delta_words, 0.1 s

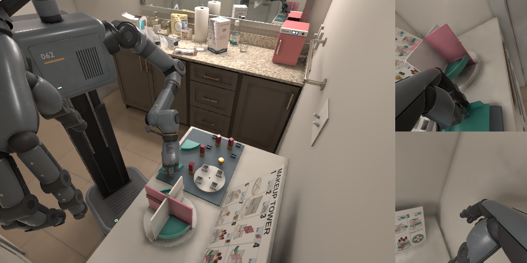R -141 191 153, 15 97 18, 24 14 -96, 96, tips 17 -13 122, 29 106 123, 6 107 125, -18 107 121. L -102 704 521, -1 100 -1, -14 1 99, 0, tips 17 -37 123, 24 -51 125, 6 -51 124, -13 -41 61. Camera 769, 2 68 74, 100 -3 0

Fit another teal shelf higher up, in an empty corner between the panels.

R right 0 L left 5 up 26 near 10 cw 5t502485494i499509497m500506497r500500498
